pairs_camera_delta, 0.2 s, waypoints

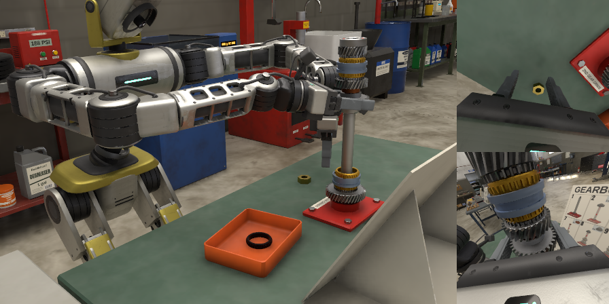R 269 -107 900, 98 5 19, 16 32 -93, 73. L 257 16 1137, 3 95 32, -26 32 -91, 57. Base. Camera 1217, -4 -94 -33

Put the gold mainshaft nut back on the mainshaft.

R: position x=+0 y=+13 z=+5 rotation rx=+0.1 ry=+0.1 rz=-0.2 grip=-10 | L: position x=-8 y=+2 z=-1 rotation rx=+0.0 ry=-0.5 rz=-0.2 grip=-3 | base forward=+0 left=+0 turn_left=+0.0
